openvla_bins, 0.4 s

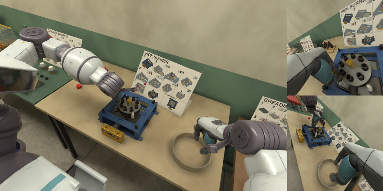R 218 185 600, -6 73 68, -13 -68 72, 20, tips 22 30 153, 23 86 155, 9 54 93. L -151 38 880, -6 73 68, 22 67 -71, 1, tips 22 -42 153, 25 -71 155, 9 -56 79. Base. Camera 768, 6 -73 -68

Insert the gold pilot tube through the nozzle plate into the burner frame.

128 128 128 128 128 128 42 128 128 128 128 128 128 128 128 128 123 132 127 127 127 129 0 128 128 128 128 128 128 128 128 128 128 128 128
